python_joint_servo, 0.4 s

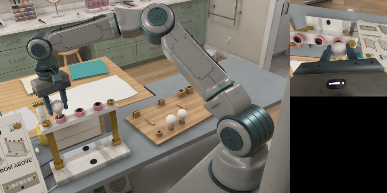R joints 7 50 61 75 -43 79 -124, 599 257 278, 0 0 -100, 7 100 0, 43. Torso joints 602. Camera -158 560 759, 62 -59 -51, -71 -70 -5
arm.servo_j([0.120, 0.876, 1.061, 1.302, -0.748, 1.377, -2.158])
arm.gripper.move(0.043)
torso.move(0.602)

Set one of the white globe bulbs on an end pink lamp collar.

arm.servo_j([0.081, 0.837, 0.964, 1.304, -0.677, 1.342, -1.769])
arm.gripper.move(0.040)
